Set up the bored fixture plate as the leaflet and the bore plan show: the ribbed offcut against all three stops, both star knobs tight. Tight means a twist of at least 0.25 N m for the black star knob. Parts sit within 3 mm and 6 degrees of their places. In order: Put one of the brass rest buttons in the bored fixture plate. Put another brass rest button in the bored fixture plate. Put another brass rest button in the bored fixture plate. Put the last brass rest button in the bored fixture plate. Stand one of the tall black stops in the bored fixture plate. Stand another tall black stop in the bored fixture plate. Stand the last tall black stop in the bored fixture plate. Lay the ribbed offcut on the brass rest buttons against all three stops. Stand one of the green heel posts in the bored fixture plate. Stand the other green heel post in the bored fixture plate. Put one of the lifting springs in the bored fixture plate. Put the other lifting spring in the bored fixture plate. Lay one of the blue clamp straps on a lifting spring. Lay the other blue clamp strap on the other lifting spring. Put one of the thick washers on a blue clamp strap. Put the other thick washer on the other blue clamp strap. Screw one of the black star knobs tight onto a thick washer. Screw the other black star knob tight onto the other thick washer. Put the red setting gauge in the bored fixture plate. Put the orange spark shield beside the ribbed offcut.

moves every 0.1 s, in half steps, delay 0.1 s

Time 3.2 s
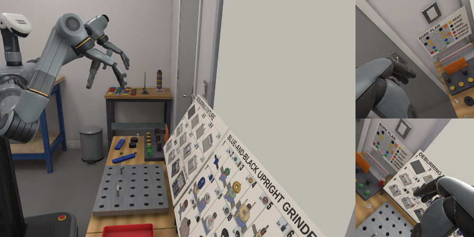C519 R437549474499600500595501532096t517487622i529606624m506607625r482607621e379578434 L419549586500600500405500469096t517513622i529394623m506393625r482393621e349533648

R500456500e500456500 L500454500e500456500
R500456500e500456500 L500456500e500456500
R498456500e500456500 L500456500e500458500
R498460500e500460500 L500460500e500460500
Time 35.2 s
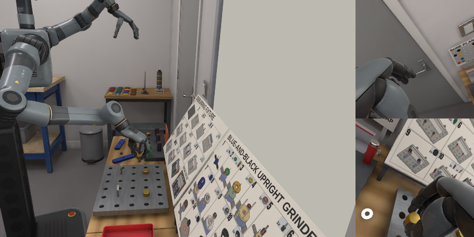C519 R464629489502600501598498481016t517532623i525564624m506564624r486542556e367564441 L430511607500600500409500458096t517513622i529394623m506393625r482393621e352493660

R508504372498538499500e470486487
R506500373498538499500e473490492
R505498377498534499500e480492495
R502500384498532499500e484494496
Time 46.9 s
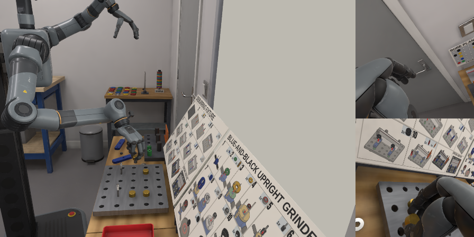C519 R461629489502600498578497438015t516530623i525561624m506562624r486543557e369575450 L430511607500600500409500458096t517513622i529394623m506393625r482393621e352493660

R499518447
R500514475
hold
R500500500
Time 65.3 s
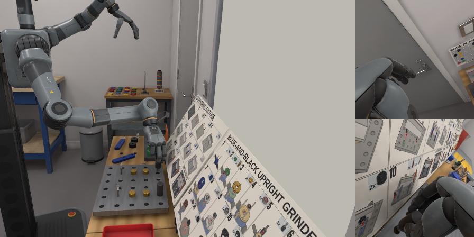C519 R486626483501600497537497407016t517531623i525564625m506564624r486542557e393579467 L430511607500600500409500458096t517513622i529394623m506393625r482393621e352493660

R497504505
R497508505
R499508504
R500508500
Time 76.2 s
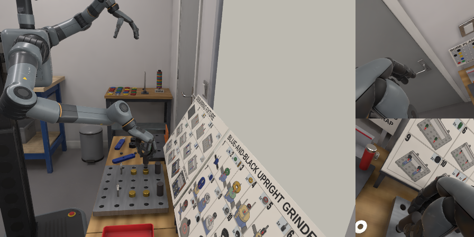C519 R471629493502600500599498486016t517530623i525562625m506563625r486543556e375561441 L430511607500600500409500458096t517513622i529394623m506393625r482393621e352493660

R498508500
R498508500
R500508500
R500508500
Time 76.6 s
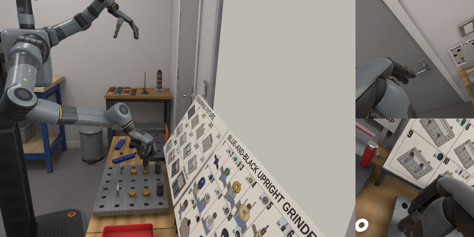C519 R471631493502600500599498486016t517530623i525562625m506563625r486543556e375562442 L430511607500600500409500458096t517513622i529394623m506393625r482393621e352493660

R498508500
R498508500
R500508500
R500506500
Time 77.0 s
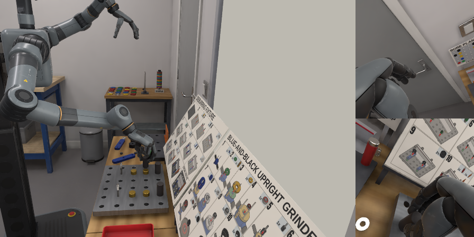C519 R471633493502600500599498486016t517530623i525562625m506563625r486543556e375564443 L430511607500600500409500458096t517513622i529394623m506393625r482393621e352493660

hold
hold
hold
Rt501509498i500496499m500495498
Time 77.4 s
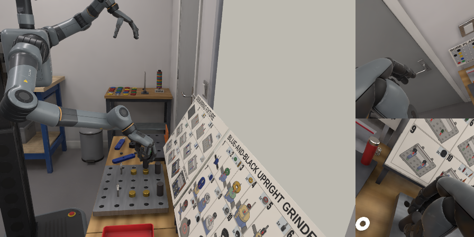C519 R471633493502600500599498486016t517530623i525562624m506563625r486543556e375564443 L430510607500600500409500458096t517513622i529394623m506393625r482393621e352493660

Rt501500500i500500501m500499500
R498502500t500499500i500501500m500501500
R498498500t500498500i500501500m500502500
R500480500t500498500i500502499m500502500
R501460504t500498500i500503500m500503500
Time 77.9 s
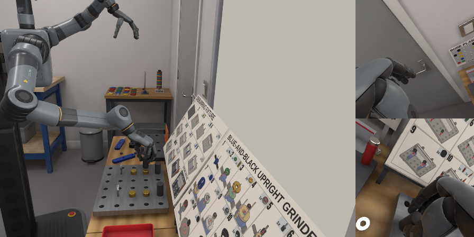C519 R471633494502600500599498486021t517527624i525564625m506565625r486543556e375564443 L430511607500600500409500458096t517513622i529394623m506393625r482393621e352493660

R503452522500498500500t500495500i501506500m500506500r500499504
R507456546500496498500t500496500m500505500r500498506e526492504
R519470578499492496500r500497507
R529484602501490496500r500499505
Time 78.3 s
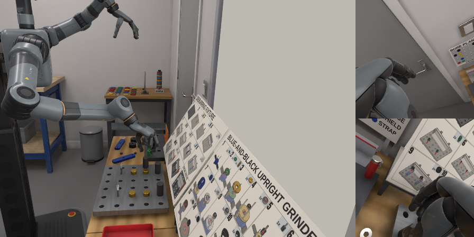C519 R473623503504600500599496490031t517523624i526570625m506571625r487540562e380562444 L429510607500600500409500458096t517513622i529394623m506393625r482393621e352493660

R538490612501488494500r500500504
R545492615501488494500
R552498611501488494500m500499500r500500502
R559502605501488494500
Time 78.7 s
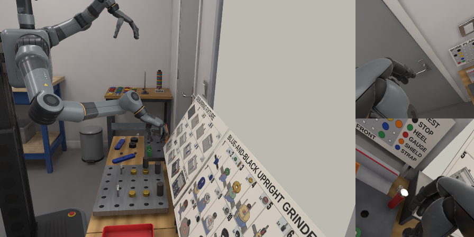C519 R483621527508600500600492498031t517523624i526570625m506571625r487540566e394571459 L430511607500600500409500458096t517513622i529394623m506393625r482393621e352493660

R566506601501488494500e562518586
R571512598501488494500e561510590
R577516594501490494500e554504596
R578518590503492495500e550498601
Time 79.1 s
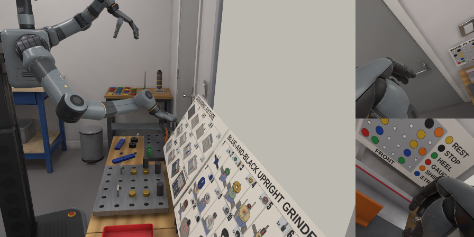C519 R499624549512599500599488507031t517523624i526570625m506570625r487540567e407574479 L430511607500600500409500458096t517513622i529394623m506393625r482393621e352493660

R574520583503492495500
R565526571501492496500
R547530550501494496500
R530532530
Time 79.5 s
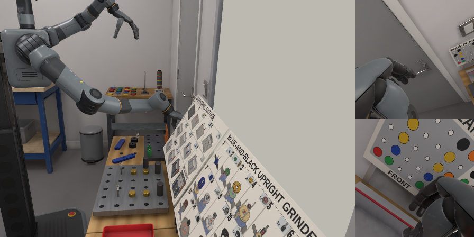C519 R512628564514599501598486512031t517523624i526570625m506570625r487540567e414572496 L430511607500600500409500458096t517513622i529394623m506393625r482393621e352493660

R513522511
hold
hold
hold
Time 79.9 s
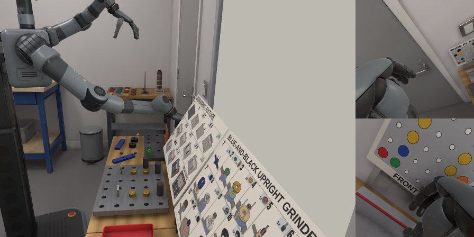C519 R515631566515599502598485512031t517523624i526570625m506570625r487540567e416572503 L430510607500600500409500458096t517513622i529394623m506393625r482393621e352493660

hold
hold
R502502500
R501502498
hold
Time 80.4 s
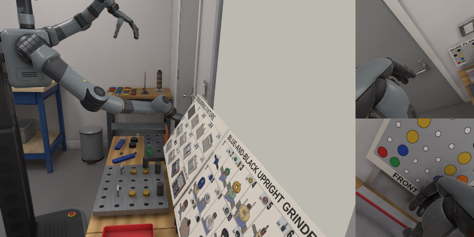C519 R515631566515599502598485512031t517523624i526570625m506570625r487540567e416572503 L430511607500600500409500458096t517513622i529394623m506393625r482393621e352493660

hold
R498516500500500498500
R497532503
R497536503
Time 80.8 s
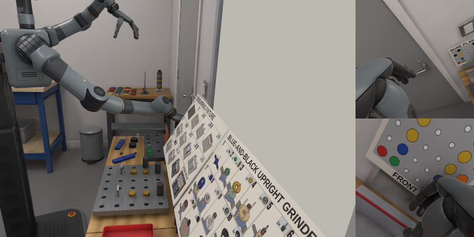C519 R515633566515599502598485512031t517523624i526570625m506570625r487540567e415572504 L430510607500600500409500458096t517513622i529394623m506393625r482393621e352493660

R500528500
R498516500
hold
hold
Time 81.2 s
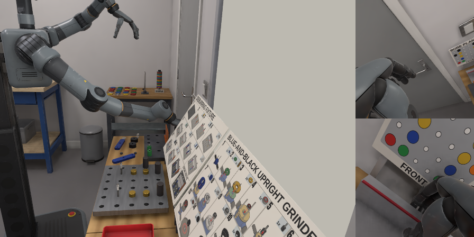C519 R515639566515599502598484512031t517523624i526570625m506570625r487540567e414573507 L430511607500600500409500458096t517513622i529394623m506393625r482393621e352493660

R500500498
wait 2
Rt500505500i499494500m500494500
R500500500
Rt500505500i499494500m500494500
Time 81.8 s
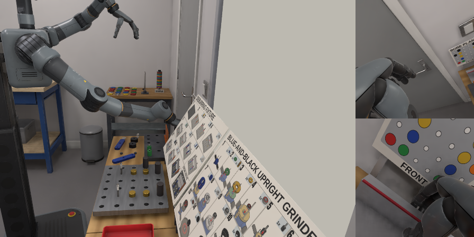C519 R515639566516599502598484512029t517523624i526569625m506569625r487540567e414573507 L430511607500600500409500458096t517513622i529394623m506393625r482393621e352493660

Rt500504500i499494500m500499500
Rt500504500i500499500m500499499
Rt500504500m500500499
Rt500505500i500500499
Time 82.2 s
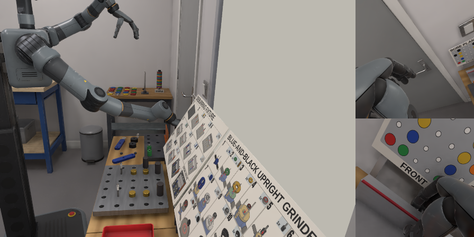C519 R515639566516599502598484512019t517530624i525565625m506566625r487540567e414573507 L430511607500600500409500458096t517513622i529394623m506393625r482393621e352493660

Rt500501499i500496499m500498499
Rt501512496i499489497m500492497r500500499
Rt503525490i499483495m500485494r500500497
Rt504533485i498479492m500482492
Rr500500497
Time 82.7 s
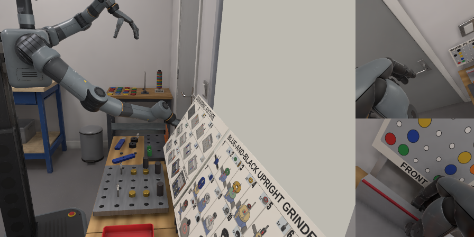C519 R515639566516599502598484512015t516533623i525564625m506564624r487540565e414573507 L430511607500600500409500458096t517513622i529394623m506393625r482393621e352493660

Rt505532485r500500497
Rr500500497
Rr500500497
hold
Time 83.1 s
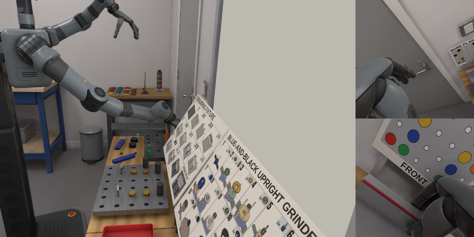C519 R515639566515599502598484512014t516533623i525563625m506564624r487540561e414573507 L430511607500600500409500458096t517513622i529394623m506393625r482393621e352493660

Rr500501497
R498486500
R496466499
R498438500501502498500r500501499
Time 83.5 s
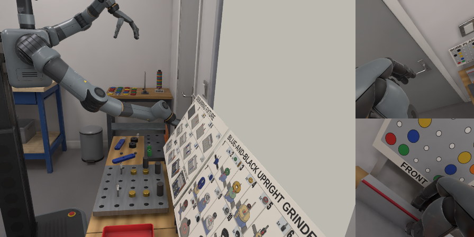C519 R514639566515599502598485512014t516533623i525563625m506564624r487541558e414573507 L430511607500600500409499458096t517513622i529394623m506393625r482393621e352493660

R496408501e513484460
R492386502
R490386500
R490398500
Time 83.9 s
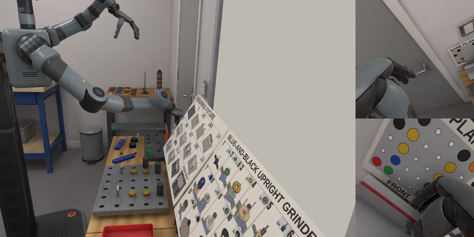C519 R513622566516599502598484511014t516533623i525563625m506563624r487542557e416571499 L430511607500600500409499458096t517513622i529394623m506393625r482393621e352493660

R492416500
R487430497
R477438491
R458444481e494496458
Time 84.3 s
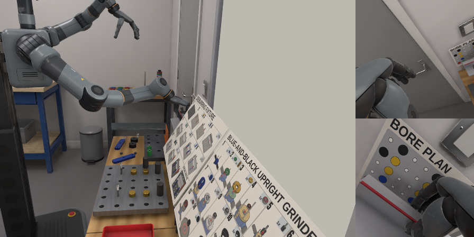C519 R511607565516599502598484511014t516533623i525563625m506563624r487542557e417569494 L431511607499600500409499458096t517513622i529394623m506393625r482393621e352493660

R440448474e487500446
R423458465500500502500e476506438
R413468457e467508432
R413476449499500502500e461504427
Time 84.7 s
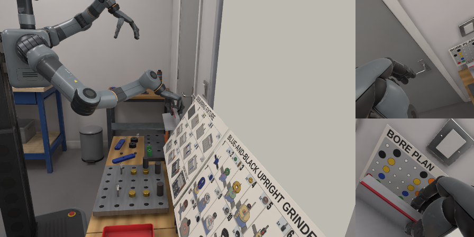C519 R495599558515599503598484511014t516533623i525563625m506563624r487542557e411570479 L430511607500600499409499458096t517513622i529394623m506393625r482393621e352493660

R422482441e457500426
R435488427499500502500e454492423
R446492414499500504500e447484418
R456496406e443476417
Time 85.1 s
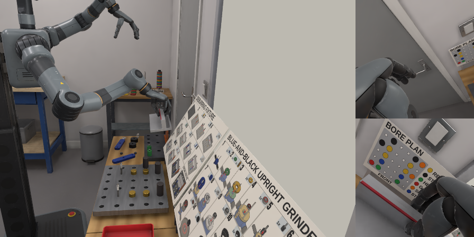C519 R482598545514599502598486512014t516532623i525563625m506563624r487542557e404570467 L430511607500600499409499458096t517513622i529394623m506393625r482393621e352493660

R465500399499498502500e439468418
R472504394e435460421
R476506395499500502500e433458430
R478506394e434456440
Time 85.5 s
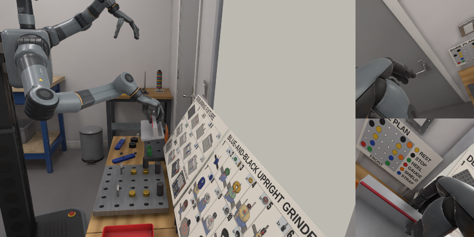C519 R475600523513599502598487512014t516532623i525563625m506563624r487542557e389564449 L430511607500600500409499458096t517513622i529394623m506393625r482393621e352493660

R480506396499500502500e434456448
R484506395499500502500e436456456
R486508394499500502500e440460465
R488508394e444464473
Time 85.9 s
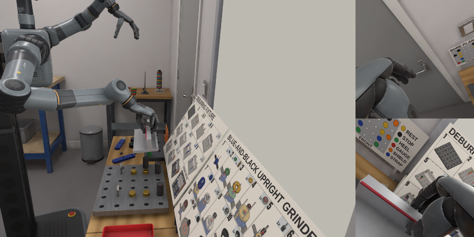C519 R472604500510599502599489513014t516532623i525563625m506563624r487542557e374555438 L430511607500600500409499458096t517513622i529394623m506393625r482393621e352493660

R490510393497500503500e449466478
R495510396e463464482
R502510401e474466486
R505510410498500500500e483472490
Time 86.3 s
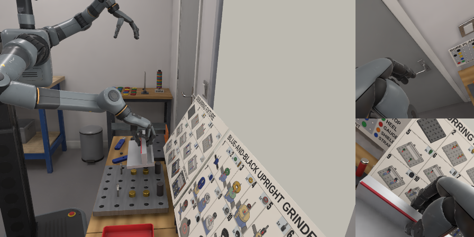C519 R470609477509600502599491513014t516532623i525563625m506563624r487542557e363548433 L430511606500600500409499458096t517513622i529394623m506393625r482393621e352493660

R507512426499500502500t506533484m500485493r500501499e494478493
R507520443e503486497
R504528458e506498501
R501536471e505510503
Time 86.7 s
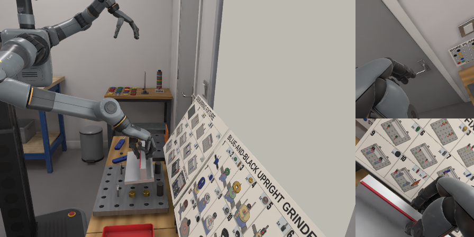C519 R472616461507600502599493513014t517532623i525563625m506563624r486543556e361544432 L430511606500600500409500458096t517513622i529394623m506393625r482393621e352493660

R498538484e508520506
R497528495e508518506
R498508500e503508503
R499492502e502500500
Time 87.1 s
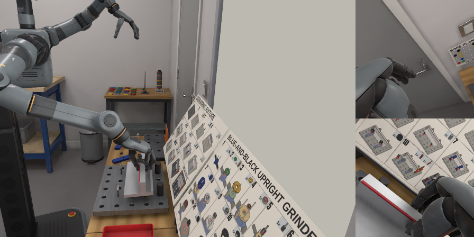C519 R472624458507600502599493513014t517532623i525563625m506563624r486543556e362547433 L430511606500600500409500458096t517513622i529394623m506393625r482393621e352493660

R496488501498500500500e500496498
Re500494498
hold
hold
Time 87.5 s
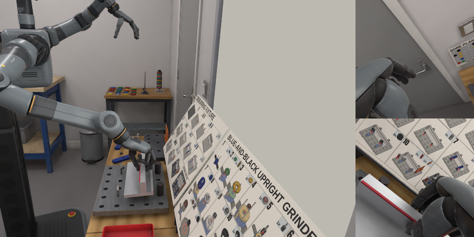C519 R472624458507600501599493513014t517532623i525563625m506563624r486543556e362548433 L430511606500600500409500458096t517513622i529394623m506393625r482393621e352493660

R497490503
R495486503
hold
hold
hold
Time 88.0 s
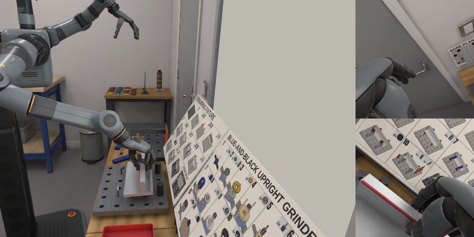C519 R472623458507600501599493513014t517532623i525563625m506563624r486543556e362548433 L430511606500600500409499458096t517513622i529394623m506393625r482393621e352493660

hold
hold
R499490506
R502492510
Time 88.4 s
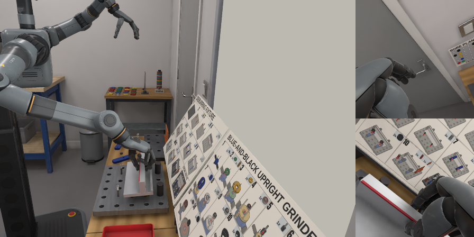C519 R472623458507600501599493513014t517532623i525563625m506563624r486543556e362548433 L430511606500600500409500458096t517513622i529394623m506393625r482393621e352493660

R503494512
R502496510
R502498508
R501500506
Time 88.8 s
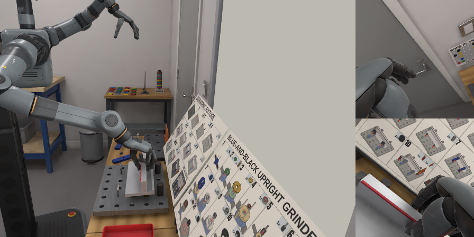C519 R473625461507600501599493513014t517532623i525563625m506563624r486543556e363550434 L430511607500600500409500458096t517513622i529394623m506393625r482393621e352493660

R499500504
R497500503
R496500501
R499500502
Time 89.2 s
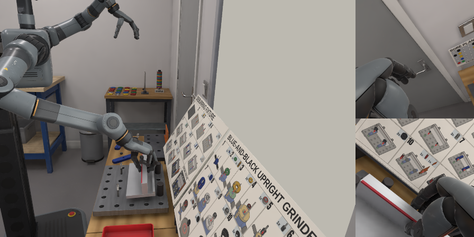C519 R474627461507600501599493513014t517532623i525563625m506563624r486543556e363551434 L430511606500600500409500458096t517513622i529394623m506393625r482393621e352493660

R499500502
R496498501
hold
hold
